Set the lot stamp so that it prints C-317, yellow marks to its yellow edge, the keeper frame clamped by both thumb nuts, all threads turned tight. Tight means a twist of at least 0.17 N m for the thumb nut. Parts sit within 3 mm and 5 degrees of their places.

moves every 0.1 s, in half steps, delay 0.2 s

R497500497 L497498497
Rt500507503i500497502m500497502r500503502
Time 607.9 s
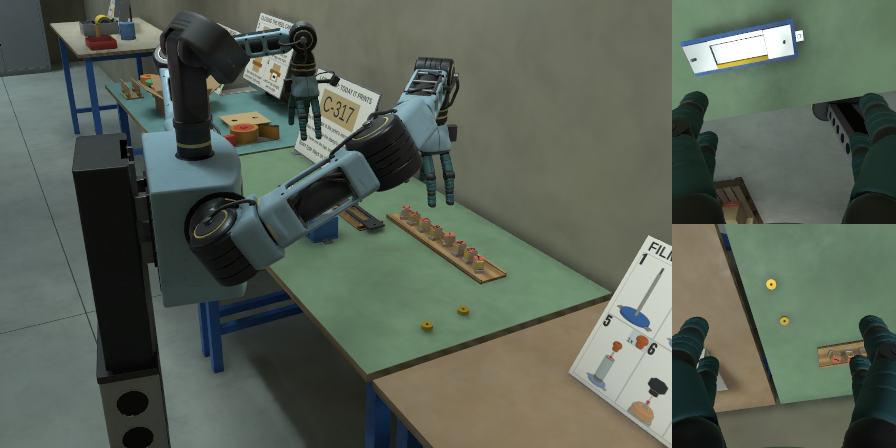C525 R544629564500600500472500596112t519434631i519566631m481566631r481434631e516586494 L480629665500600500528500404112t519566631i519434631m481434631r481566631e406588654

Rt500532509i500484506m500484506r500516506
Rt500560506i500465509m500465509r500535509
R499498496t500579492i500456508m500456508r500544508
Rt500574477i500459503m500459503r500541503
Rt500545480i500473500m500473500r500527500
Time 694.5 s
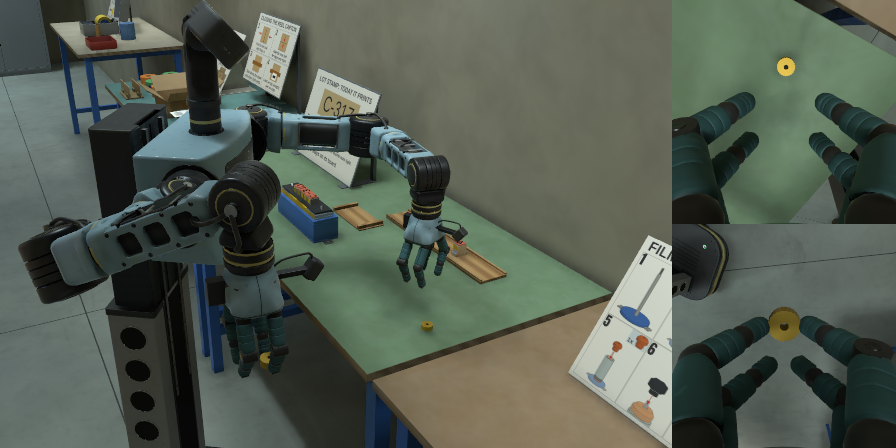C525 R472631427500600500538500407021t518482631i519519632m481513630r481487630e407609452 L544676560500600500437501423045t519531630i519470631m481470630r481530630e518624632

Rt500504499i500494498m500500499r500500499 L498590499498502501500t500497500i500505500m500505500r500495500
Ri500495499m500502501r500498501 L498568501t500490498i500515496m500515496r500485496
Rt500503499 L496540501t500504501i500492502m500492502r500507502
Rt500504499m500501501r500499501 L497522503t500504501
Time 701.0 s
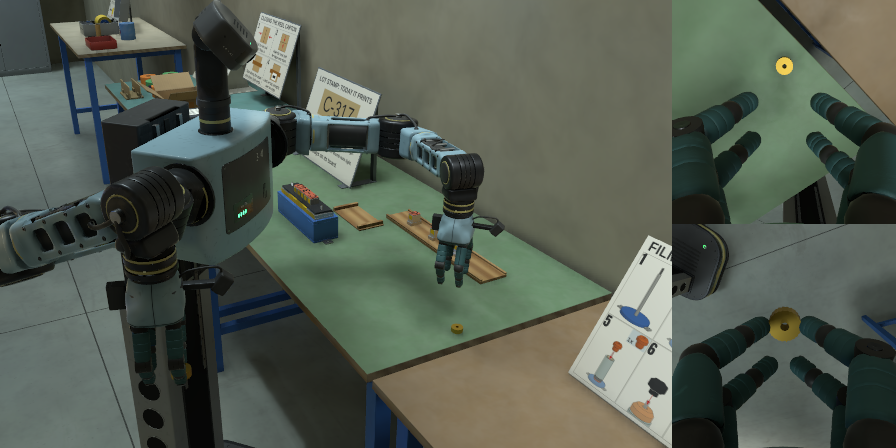C525 R445631423500600500517500401021t518482631i519519631m481513630r481487630e387609460 L559673556500600500463500407039t519528631i519473631m481472631r481528631e535624628

Ri499493498 L499602502
Ri499494498r500501500 L499604502
Rt500503499i499495498m500501500r500499500 L499588502
Ri499495499r500498501 L499564502
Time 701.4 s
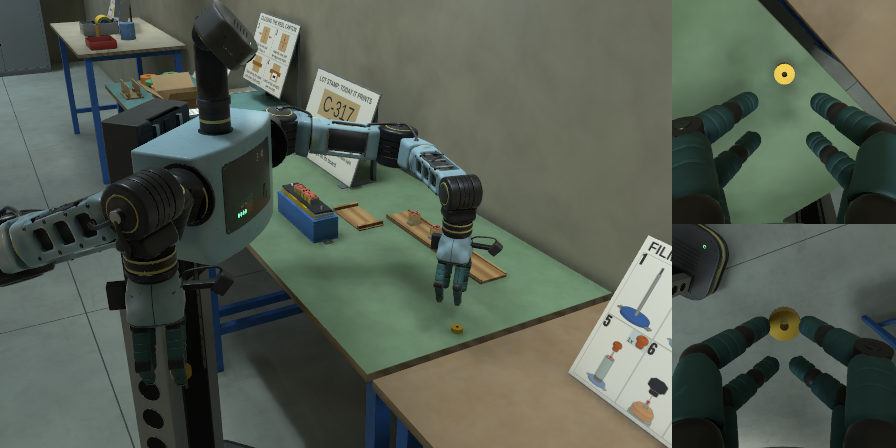C525 R445631423500600500517500401021t518482632i519519631m481512630r481488629e387609460 L559685555500600501464500407039t519528631i519473631m481472631r481528631e534628628

Ri499496499m500502501 L499536502
Ri499496499
Ri499495498m500501500
Ri499495498
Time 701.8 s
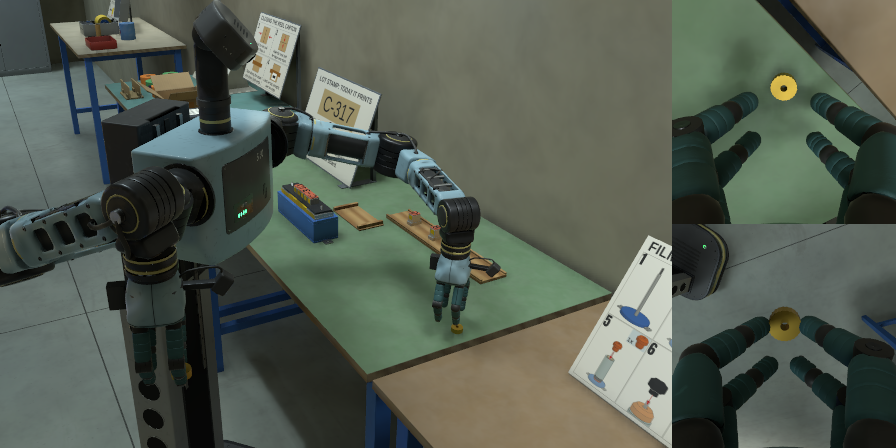C525 R445631423500600500517500401021t518482631i519519631m481513630r481487630e387609461 L559695555500600501463501407039t519528631i519473631m481472631r481528631e533634627

Ri499495498 L499500502
Ri499495499m500499500
Rt500504499i499493498m500498500r500502499 L499502502
Ri499492498 L499506504498500501500
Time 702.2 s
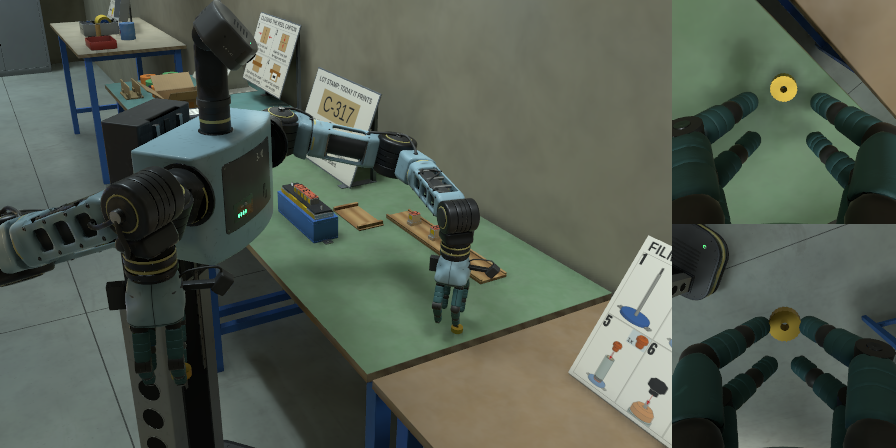C525 R445631423500600500517500401021t518482631i519519631m481514630r481487630e387609460 L559695555500600500463500407039t519528631i519473631m481472631r481528631e533634627

Ri499493498 L497516505
Ri499494499 L497528505e499506498
Ri498494498r500499500 L497540503
Rt500503499i498495499m500501500 L499540502
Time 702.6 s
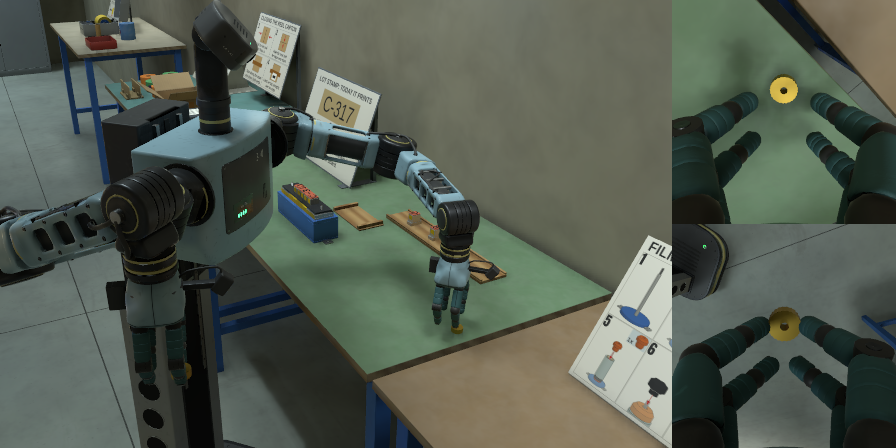C525 R445631423500600500517500401021t518482631i519519631m481512630r481488630e387609460 L559697555500600500463500407039t519528631i519473631m481472631r481528631e533635628

Ri499495499m500502500r500498501 L499532502
Ri499496499
Ri499495498
Ri499495498
